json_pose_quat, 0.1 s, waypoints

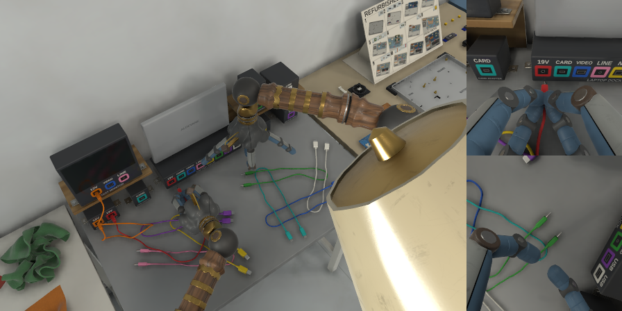R 749 -217 109, -9 6 -99, 89 -45 -11, 21, tips 0 -20 163, 146 0 157, 0 20 163, -146 0 158. L 785 20 53, 92 -1 -39, 27 -69 67, 1, tips 0 9 176, 10 0 177, 2 -12 178, -12 2 178. Base. Camera 86 223 1184, 52 -30 -80, -55 -83 -5
{"right": {"position": [0.749, -0.217, 0.109], "rotation": [0.049, -0.850, -0.524, 0.024], "gripper": 0.021, "thumb": [0.000, -0.020, 0.163], "index": [0.146, 0.000, 0.157], "middle": [0.000, 0.020, 0.163], "ring": [-0.146, 0.000, 0.158]}, "left": {"position": [0.785, 0.020, 0.053], "rotation": [0.222, 0.767, 0.326, 0.506], "gripper": 0.001, "thumb": [0.000, 0.009, 0.176], "index": [0.010, 0.000, 0.177], "middle": [0.002, -0.012, 0.178], "ring": [-0.012, 0.002, 0.178]}, "base": [0.000, 0.000, 0.000]}

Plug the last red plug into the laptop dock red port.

{"right": {"position": [0.753, -0.226, 0.099], "rotation": [0.022, -0.834, -0.552, 0.012], "thumb": [0.000, -0.021, 0.163], "index": [0.147, 0.000, 0.157], "ring": [-0.146, 0.000, 0.157]}, "left": {"position": [0.796, 0.020, 0.046], "rotation": [0.211, 0.767, 0.323, 0.513], "gripper": 0.000, "thumb": [0.000, -0.004, 0.167], "index": [-0.013, 0.000, 0.161], "middle": [0.000, 0.013, 0.161], "ring": [0.013, 0.000, 0.161]}, "base": [0.000, 0.000, -0.001]}
